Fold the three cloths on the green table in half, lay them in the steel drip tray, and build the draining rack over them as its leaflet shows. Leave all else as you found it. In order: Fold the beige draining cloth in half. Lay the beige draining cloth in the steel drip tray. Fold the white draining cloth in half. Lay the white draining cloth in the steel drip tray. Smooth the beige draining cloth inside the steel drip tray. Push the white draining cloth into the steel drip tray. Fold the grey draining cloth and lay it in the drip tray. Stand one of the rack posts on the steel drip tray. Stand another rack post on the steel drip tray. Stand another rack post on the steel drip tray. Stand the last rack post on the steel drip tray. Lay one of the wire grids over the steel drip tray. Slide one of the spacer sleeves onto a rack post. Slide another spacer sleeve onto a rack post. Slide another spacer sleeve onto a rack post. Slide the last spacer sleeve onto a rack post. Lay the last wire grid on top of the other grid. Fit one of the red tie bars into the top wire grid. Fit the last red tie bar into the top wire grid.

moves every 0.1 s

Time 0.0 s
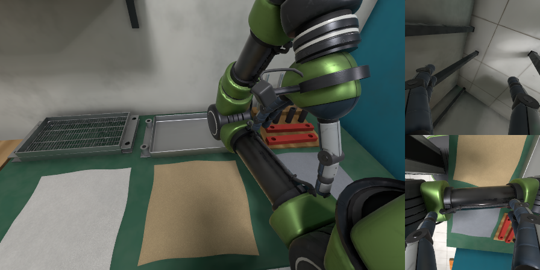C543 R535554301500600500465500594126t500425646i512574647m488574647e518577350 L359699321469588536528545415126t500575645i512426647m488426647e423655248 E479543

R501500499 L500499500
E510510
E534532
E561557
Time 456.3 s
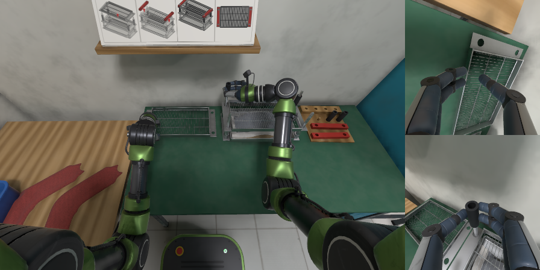C555 R527628401448541575582501557016t500484645i512517646m488517646e560643292 L445663369495593537486462591022t500520646i512482647m488481646e444656255 E500555

R500507499
R500507499
R500507499
R500506499
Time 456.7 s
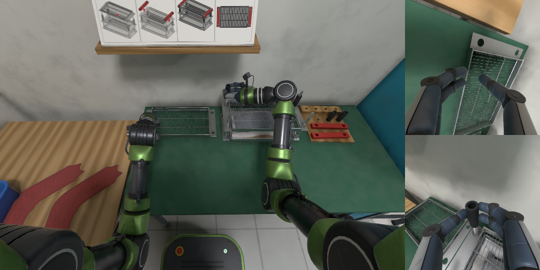C555 R527630401448541575582501557016t500484645i512517646m488517646e560643291 L445663369495593537486462591022t500520646i512482647m488481646e444656255 E500555

R500506498
R500506498
R500507499
R500507499
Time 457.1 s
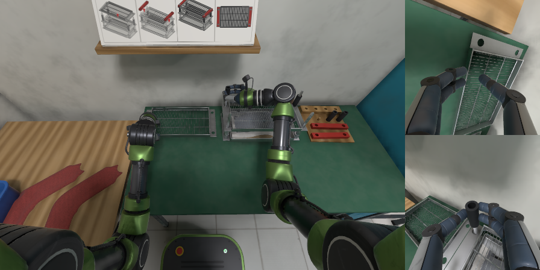C555 R527633401448541575582501557016t500484645i512517646m488517646e560644290 L445663369495593537486462591022t500520646i512482647m488481646e444656255 E500555

R500507499
R499506499
R499506499
R500506499
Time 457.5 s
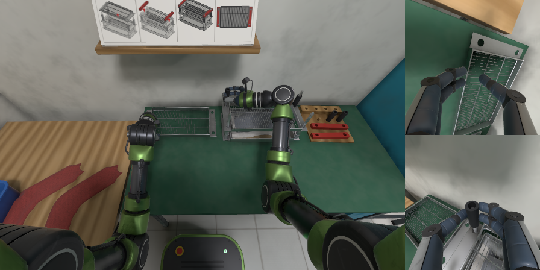C555 R527635401448541575582501557016t500484645i512517646m488517646e560644289 L445663369495593537486462591022t500520646i512482647m488481646e444656255 E500555

R500506499
R500506499
R500507499
R500507498
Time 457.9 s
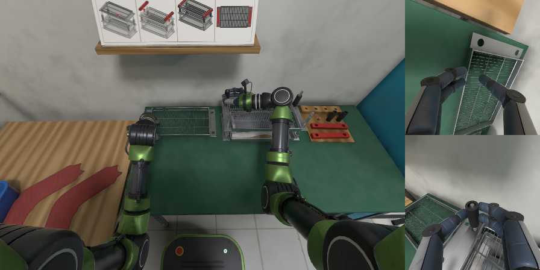C555 R527638401448541575582501557016t500484645i512517646m488517646e560644288 L445663369495593537486462591022t500520646i512482647m488481646e444656255 E500555

R500507498
R500507499
R500506499
R500506499
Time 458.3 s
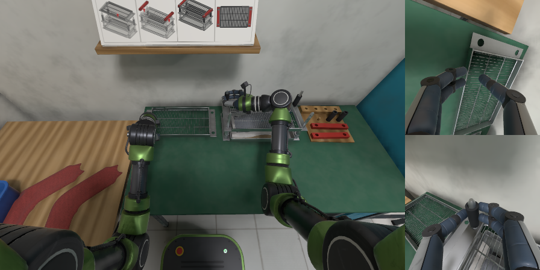C555 R527641401448541575582501557016t500484645i512517646m488517646e560645288 L445663369495593537486462591022t500520646i512482647m488481646e444656255 E500555

R500506499
R500506499
R500506499
R499505499
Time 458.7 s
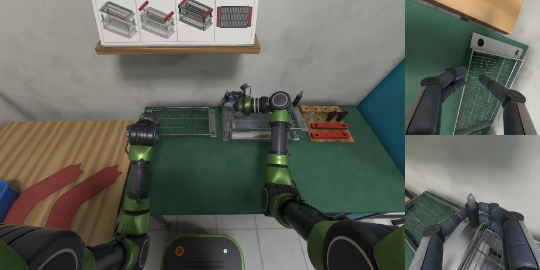C555 R527642401448541575582501557016t500484645i512517646m488517646e560645287 L445663369495593537486462591022t500520646i512482647m488481646e444656255 E500555

R499505499
R500504499
R500503499
R500503499
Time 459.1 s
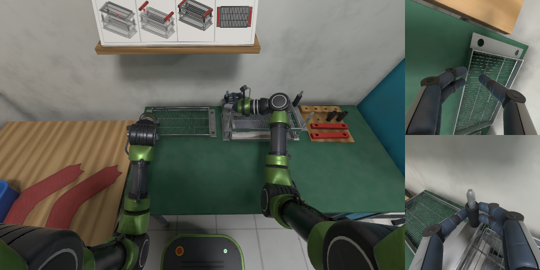C555 R527645401448541575582501557016t500484645i512517646m488517646e559645287 L445663369495593537486462591022t500520646i512482647m488481646e444656255 E500555

R500503498
hold
R500499499
hold
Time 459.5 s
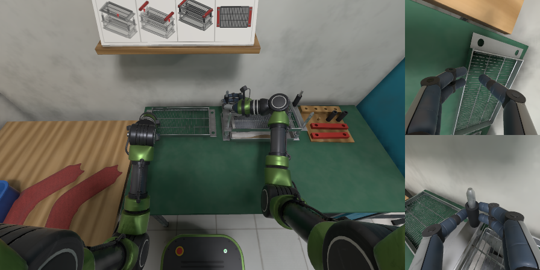C555 R527645401448541575582501557016t500484645i512517646m488517646e559646287 L445663369495593537486462591022t500520646i512482647m488481646e444656255 E500555

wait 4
Rt500506498i500496499m500495498
Rt500502500i500499500m500499500
Rt500499500i500501500m500501500
Rt500498500i500502500m500502500
Rt500496500i500503500m500503500
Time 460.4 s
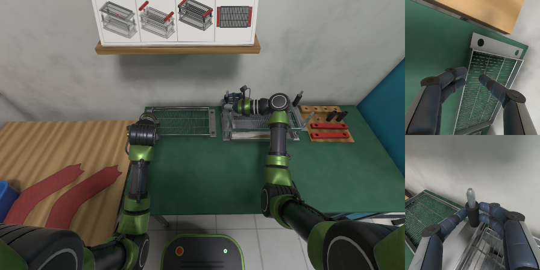C555 R527645401448541575582501557019t500482646i512519646m488519646e559646287 L445663369495593537486462591022t500520646i512482647m488481646e444656255 E500555

Rt500495500i500505500m500505500
Rt500493500
Rt500495500
hold
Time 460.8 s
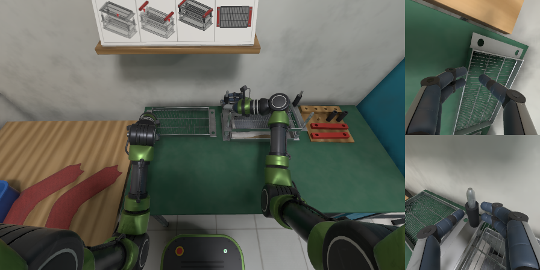C555 R527645401448541575582501557031t500475646i512523646m488523646e559645286 L445663369495593537486462591022t500520646i512482647m488481646e444656255 E500555

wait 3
R501497496
R503494493
R506490489
R508487486
